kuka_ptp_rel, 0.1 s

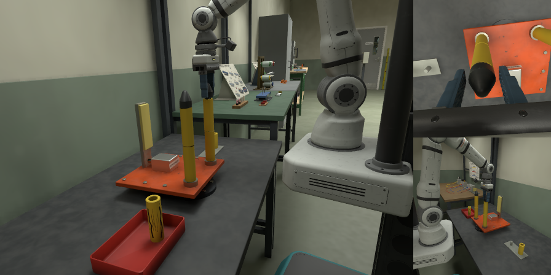R joints -23 5 117 0 58 -168, 434 161 313, -1 0 -100, -19 98 0, 44. Torso joints 456. Camera -49 866 409, 55 -78 -28, -82 -56 -4

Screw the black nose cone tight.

PTP_REL {A1 -0.01, A2 0.02, A3 -0.01, A4 -0.01, A5 0.00, A6 -0.07}
GRIP(4.4)
